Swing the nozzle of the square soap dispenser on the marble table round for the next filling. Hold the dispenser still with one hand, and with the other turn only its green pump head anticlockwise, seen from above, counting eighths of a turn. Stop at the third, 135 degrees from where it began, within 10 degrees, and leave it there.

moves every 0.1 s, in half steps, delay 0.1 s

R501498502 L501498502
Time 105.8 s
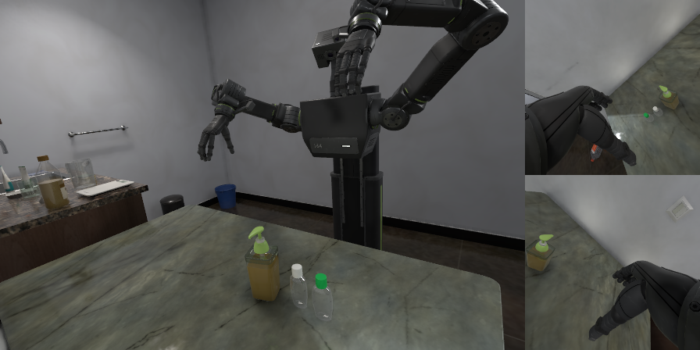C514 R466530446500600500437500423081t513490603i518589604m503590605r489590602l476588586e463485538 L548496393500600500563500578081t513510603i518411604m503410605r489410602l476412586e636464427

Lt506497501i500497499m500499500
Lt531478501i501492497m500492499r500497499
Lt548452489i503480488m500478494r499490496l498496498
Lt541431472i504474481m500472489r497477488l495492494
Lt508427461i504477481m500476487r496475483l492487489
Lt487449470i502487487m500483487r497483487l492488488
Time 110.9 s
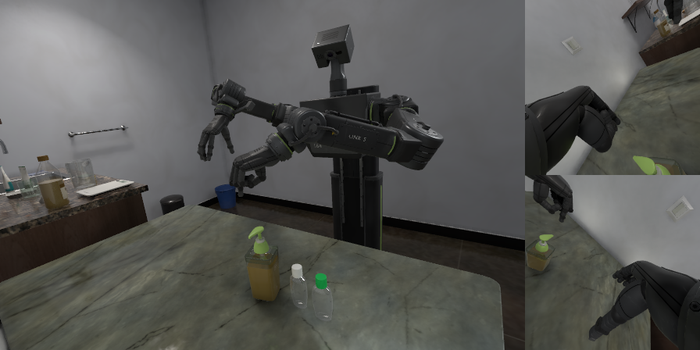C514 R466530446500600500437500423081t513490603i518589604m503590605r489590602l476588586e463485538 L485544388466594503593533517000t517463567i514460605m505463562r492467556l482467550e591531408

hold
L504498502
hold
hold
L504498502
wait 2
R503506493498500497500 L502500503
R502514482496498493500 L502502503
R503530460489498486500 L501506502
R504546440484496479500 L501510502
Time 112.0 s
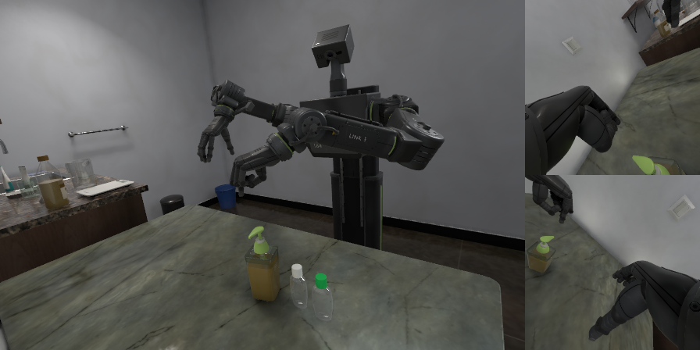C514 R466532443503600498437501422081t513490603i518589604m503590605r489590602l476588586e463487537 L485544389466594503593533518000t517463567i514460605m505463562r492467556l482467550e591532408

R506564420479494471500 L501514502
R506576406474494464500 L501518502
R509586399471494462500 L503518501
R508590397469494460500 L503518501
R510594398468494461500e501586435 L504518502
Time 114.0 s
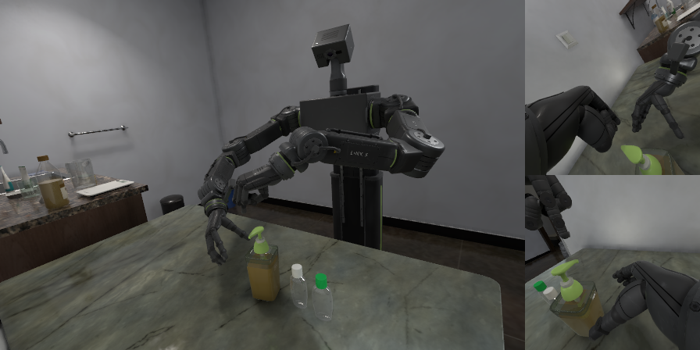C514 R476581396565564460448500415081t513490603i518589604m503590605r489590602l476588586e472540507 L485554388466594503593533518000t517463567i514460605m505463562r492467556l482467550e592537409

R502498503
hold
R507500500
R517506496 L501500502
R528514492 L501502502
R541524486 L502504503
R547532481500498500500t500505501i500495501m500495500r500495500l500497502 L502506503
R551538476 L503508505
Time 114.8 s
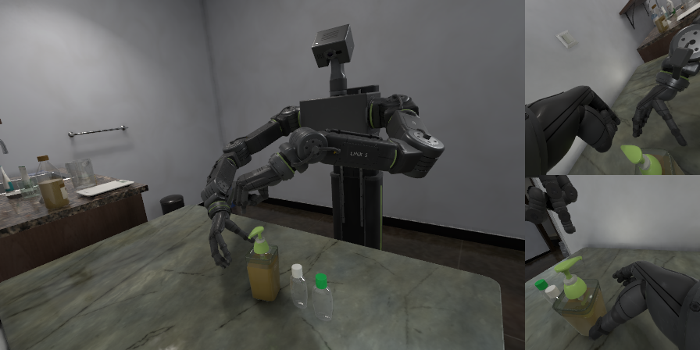C514 R480584395565564460448500415081t513490603i518589604m503589605r489590602l476588586e474541505 L485555389466594503593533518000t517463567i514460605m505463562r492467556l482467550e592537409

R547538477t500504501i500494501m500495500r500495500l500497502 L503508505
R542536480t500506500i500495500m500495500r500495500l500496502 L500508504
R534526483i500495500m500495500r500495500 L500508504
R524520489t500504500i500496500m500495500r500495500l500497502 L500510504
R516512495t500505500i500496500m500495500r500495500 L502510503
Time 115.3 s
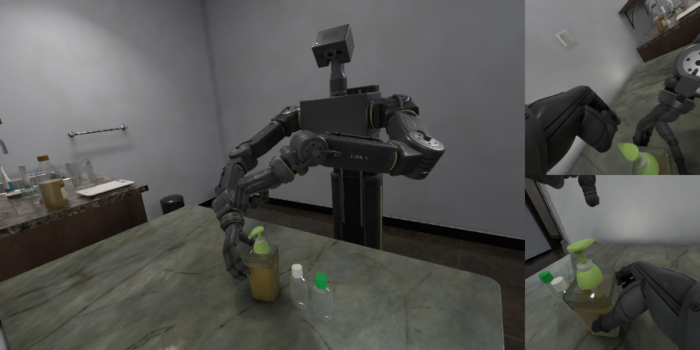C514 R488591390566564461449500414068t513499604i518579605m503581605r490580602l476582589e480546500 L485557389466594503593533518000t517463567i514460605m505463562r492467556l482467550e593538409

Rt500506500i500496500m500495500r500495500l501496502 L502510503
Ri500496500m500495500r500495500l500495502 L502510503
Rt500499500i500496500m500495500r500495500l500495501 L502510503
Ri500496500m500495500r500495500l500496501 L502508503
Rt500507500i500499500m500499500r500496500l500496500 L502506503
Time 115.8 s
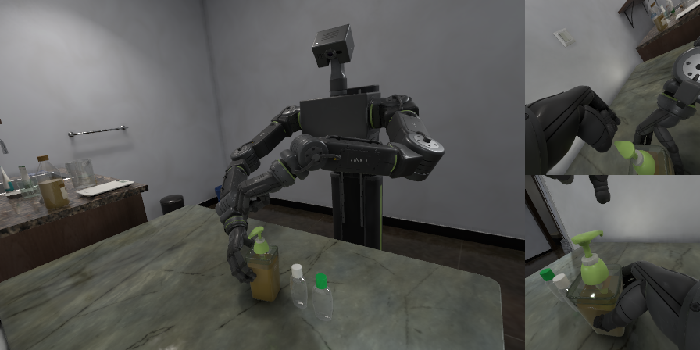C514 R489592389566564461449500414060t513501604i518573605m503574605r490573602l477574592e481546499 L485559389466594503593533518000t517463567i514460605m505463562r492467556l482467550e593539410

Rt501520500i500495500m500498500r500499500 L502504503
Rt501531496i500489499m500495499r500498500
Rt502532495i500486499m500493499r500497500
Ri500484499m500491499r500496500l500499500
Rt501530495m500490499
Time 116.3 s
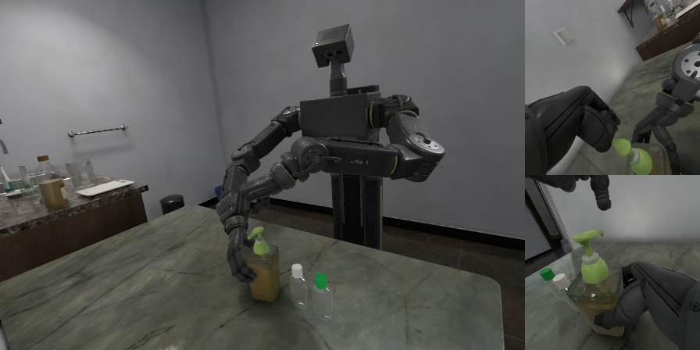C514 R489592389566564461449500414056t513505605i518573605m503574605r489573602l477571592e481546499 L486560389466594503593533518000t517463567i514460605m505463562r492467556l482467550e593540410

Rl500499500
hold
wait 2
R502496503
R503496505 L499498503
R503494505
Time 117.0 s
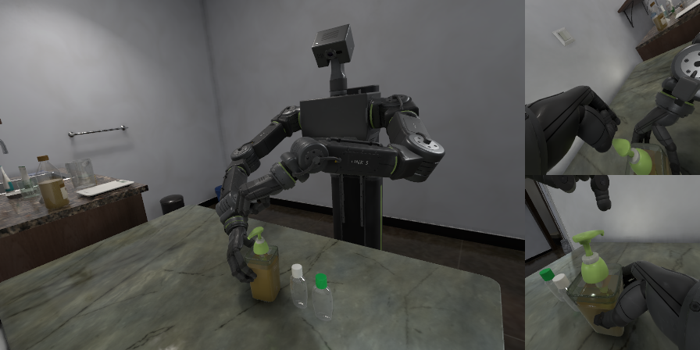C514 R489592389566564461449500414056t513505605i518573605m503574605r489573602l477570592e480546499 L486560389466594503593533518000t517463567i514460605m505463562r492467556l482467550e593540410

hold
hold
hold
L502504503
L502512503
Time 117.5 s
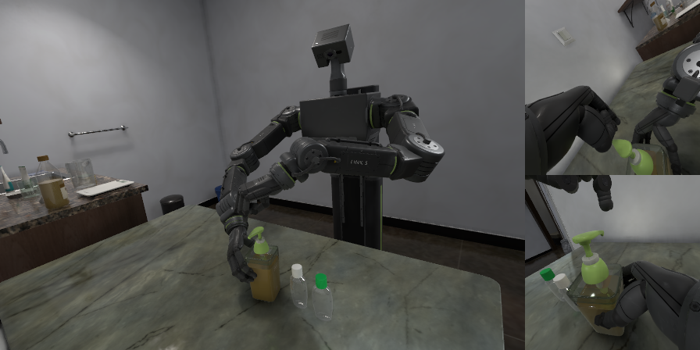C514 R490592389566564461448500414056t513505605i518573605m503574605r489573602l477570592e480546499 L485560389466594503593533518000t517463567i514460605m505463562r492467556l482467550e593540410

L504524502
L504532502
L504536500
L504532495
L503522493
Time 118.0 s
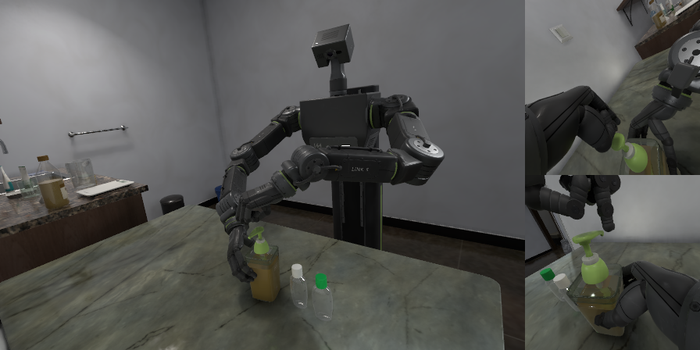C514 R490592389566564461448500414056t513505605i518573605m503574605r489573602l477570592e480546499 L486566389466594503593533518000t517463567i514460605m505463562r492467556l482467550e593542411

L502512492
L502504489
L506500484
L510498482
L513498480
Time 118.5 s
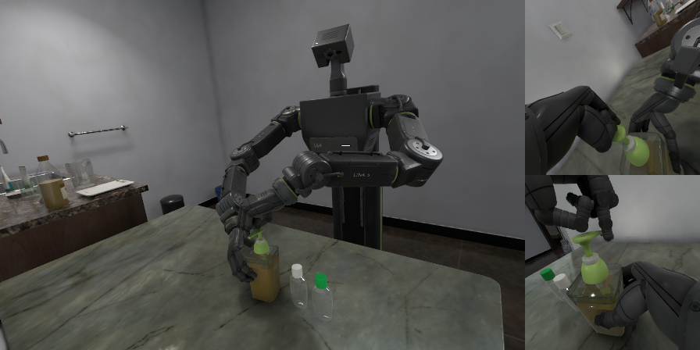C514 R490592389566564461448500414056t513505605i518573605m503574605r489573602l477570592e480546499 L486568386466594503593533517000t517463567i514460605m505463562r492467556l482467550e593543411

L517498482
L520498483
L523498488
L525498491
L526498495
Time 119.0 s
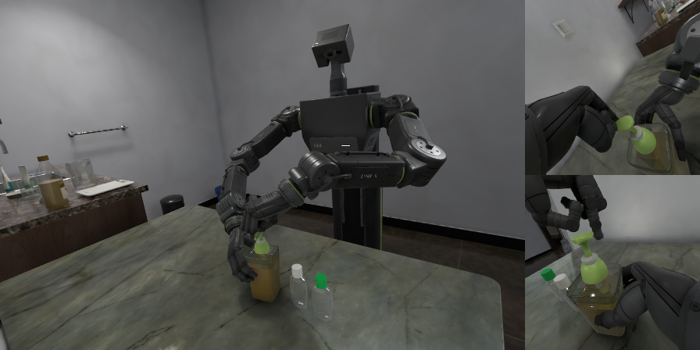C514 R490592389566564461449500414056t513505605i518573605m503574605r489573602l477570592e480546499 L489568382466594503593533518000t517463567i514459605m505463562r492467556l482467550e595543410

L527498497i500501500
L527496501
L528496506
L526498511501500502500i500502499
L524498515e526500493
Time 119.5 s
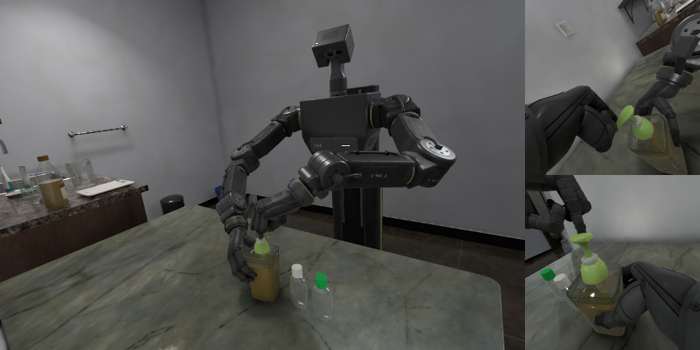C514 R490592390566564461449500414056t512505605i518573605m503574605r489573602l477570592e480546499 L495568382466594503593533518000t517463567i514459605m505463562r492467556l482467550e601544409

Re498494497 L520498516i500502499
L517498515500500500500i500499500
L511498514i500499501
L509498511i500498501
Ri499484499m501490499r501495500
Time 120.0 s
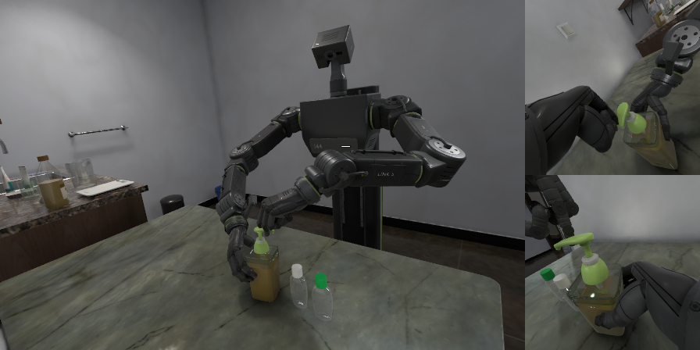C514 R490592390566564461449500414056t512505605i518573605m503574605r489573602l477570592e479545499 L498568384465594503593533518000t517463567i514458605m505463562r492467556l482467550e605544408

Li500502499
Li500503499
hold
Li500501500
Li500502499
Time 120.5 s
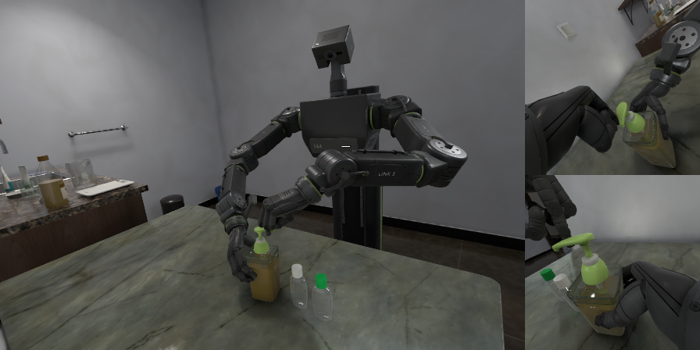C514 R490592389566564461449500414056t512505605i517573606m504574605r490573602l477570592e479545499 L498568384466594504593533518000t517463567i514459605m505463562r492467556l482467550e605544408

Li500503499
L503498508
L504498509i500503499
L505498511i500501499
L505498511
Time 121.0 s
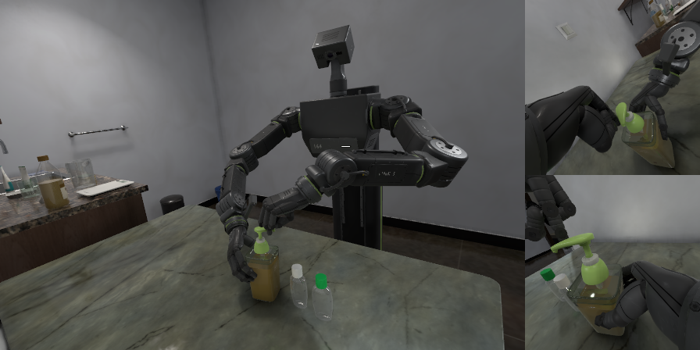C514 R490592389566564461449500414056t512505605i517573606m504574605r490573602l477570592e479545499 L498568385466594503593533518000t517463567i515462604m505463562r492467556l482467550e606544408

hold
Li500497501
Li500498501
Rt504530495
hold
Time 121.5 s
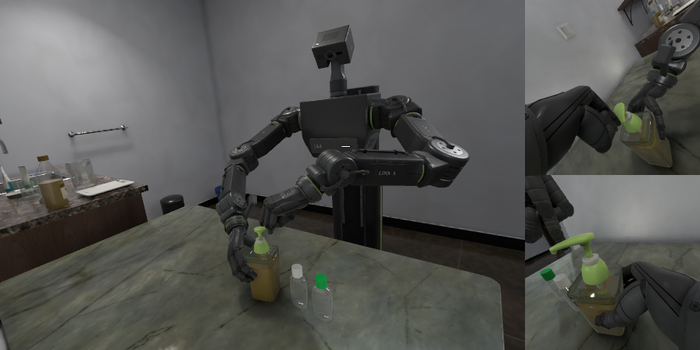C514 R490592389566564461449500414056t512505605i517573606m504574605r490573602l477570592e479545499 L499568386466594504593533518000t517463567i515462604m505463562r492467556l482467550e606544408

Li499498500
hold
hold
L502496499
Rt502523497i499488499m500493499r501497500 L503496498
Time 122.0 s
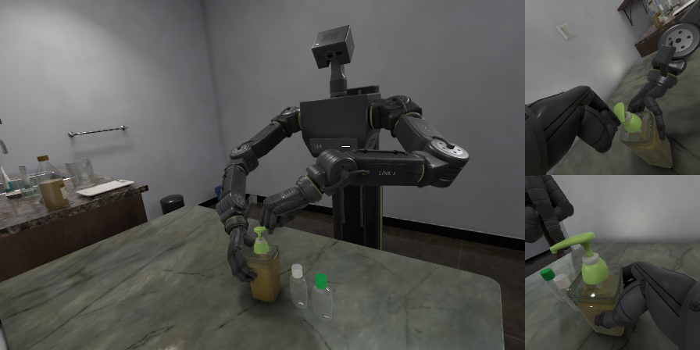C514 R490592389566564461449500414056t513505605i517573606m504574605r490573602l477570592e479545499 L499568386466594504593533518000t517463567i515462604m505463562r492467556l482467550e606544408

Rt501508500i500496500m500498500r500499500 L504492495
Rt500499500i500501500m500501500r500501500 L503486498
Rt500499500i500501500m500501500r500501500l500502500 L503476498i500498501
Rt500499500i500502500m500502500r500502500l500503500 L504464500i500499501
Rt501499500i500502500m500503500r500503500l500503500 L508450502
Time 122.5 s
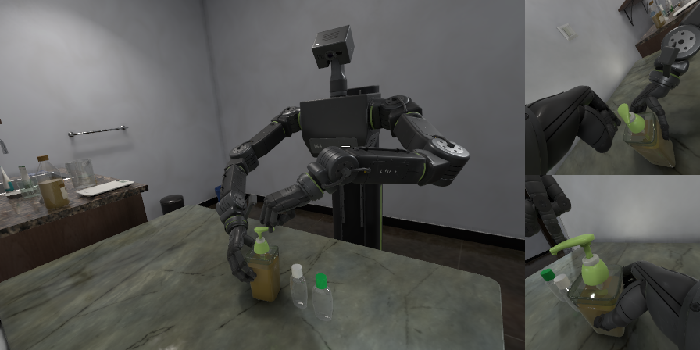C514 R490592389566564461448500414060t512502605i517575605m503575605r490575602l477572592e479545499 L499565385466594503593533518000t517463567i515461604m505463562r492467556l482467550e606543408

Rt501495500i500505500m500505500r500506500l501504500 L511438502i500499500
Rt500490500i500509500m500510500r500510500l500511497 L518428505
R500498504t500488499i501512499m500512500r500512500l500511495 L524422508
R497494507 L532420513i500501500
R490488511t500497499l500506497 L539422513
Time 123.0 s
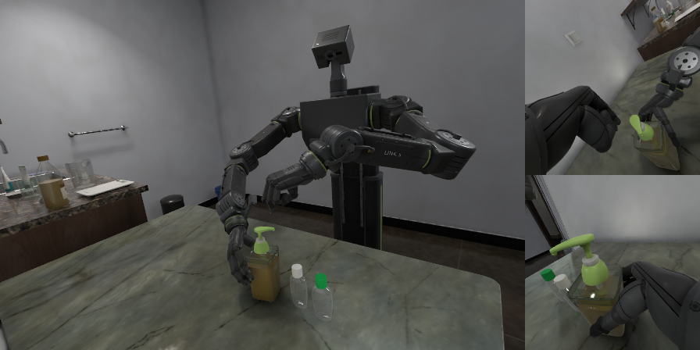C514 R489592390566564461448500414081t513490603i518588604m503589606r489589603l477582589e479545499 L503551385465594503593533518000t517463567i515460604m505463562r492467556l482467550e609537406

R480476517l499506497 L544430517i500501500
R469462525 L545436518i500499500
R452446533 L542450518
R442432540 L538460514
R434420542 L529472512i500499501
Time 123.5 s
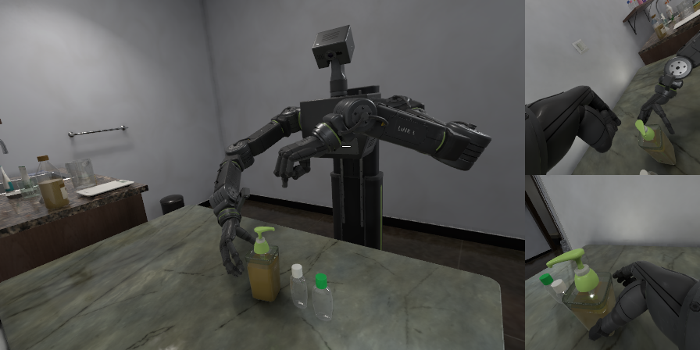C514 R483585394566564460448500414081t512489603i518589604m503590606r489589602l476588586e473541504 L511540388465594503592534518000t517463567i515462604m505463562r492467556l482467550e616533405

R436416544 L520480509i500499500
R441416541 L512488507i499499500
R449424535 Li499499501
R461440528
R474456519
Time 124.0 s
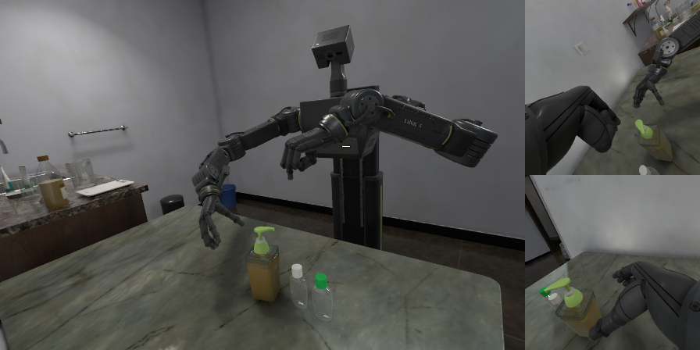C514 R472571400566564460448500414081t512489603i518589604m503590606r489589602l476588586e467535511 L513537389465594503593533518000t517463567i514460605m505463562r492467556l482467550e618532404

R486474511
L501500502
hold
hold
hold
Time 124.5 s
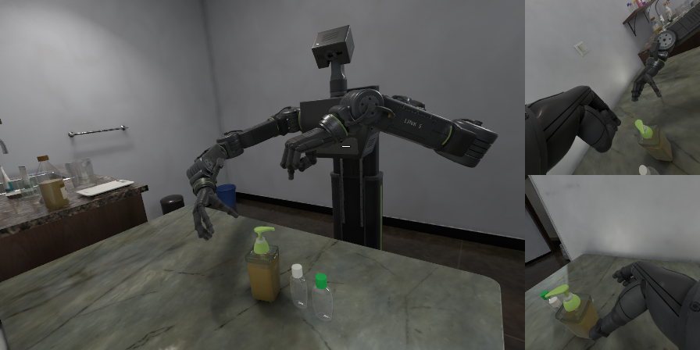C514 R469567402566564461448500414081t512489603i518589604m503590606r489589602l476588586e466533513 L513538389466594504593533518000t517463567i515461604m505463562r492467556l482467550e618532404

hold
hold
hold
hold
hold
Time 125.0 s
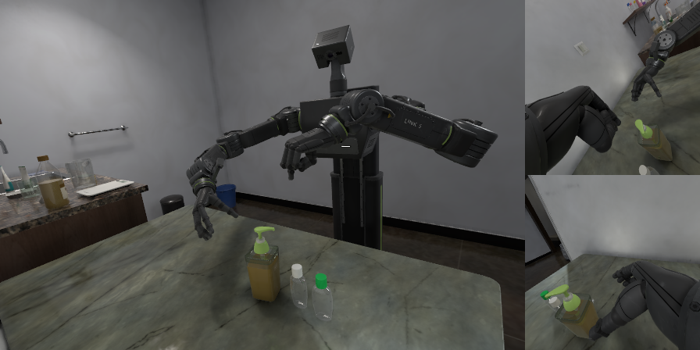C514 R469567402566564461448500414081t512489603i518589604m503590606r489589602l476588586e466533513 L513538389466594504593533518000t517463567i515461604m505463562r492467556l482467550e618532404

hold
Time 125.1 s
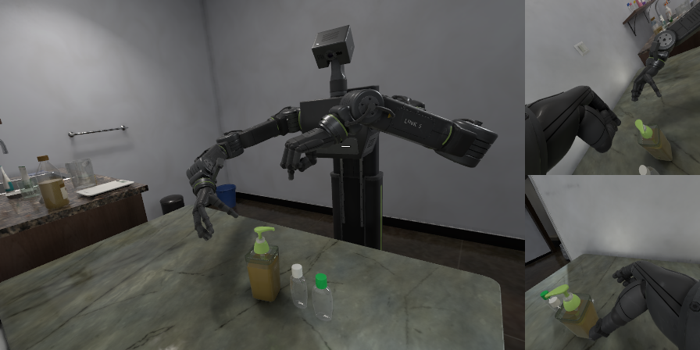C514 R469567402566564461448500414081t512489603i518589604m503590606r489589602l476588586e466533513 L513538389466594504593533518000t517463567i515461604m505463562r492467556l482467550e618532404

hold
hold
hold
hold
hold
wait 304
done
